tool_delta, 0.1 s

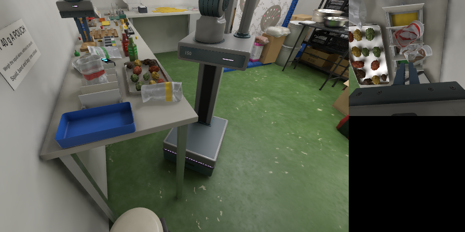R -350 184 683, 0 100 0, -94 0 -35, 8. Base. Camera 1236, 0 66 75, 100 0 0

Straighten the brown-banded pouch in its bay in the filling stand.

R500505505503499502501
